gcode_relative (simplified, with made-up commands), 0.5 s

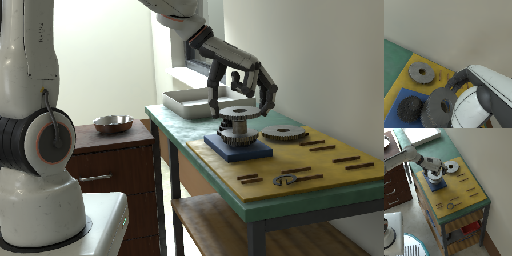R 449 385 122, 4 0 -100, 100 1 4, 97, tips 21 6 177, 34 124 178, 9 125 178, -15 61 80, -31 59 73. Camera 376 -821 399, -4 97 -26, 100 3 -5

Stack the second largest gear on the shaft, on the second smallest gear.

G91 G1 X-1.1 Y1.4 Z-10.7 A0.0 B0.0 C0.0 S82.0
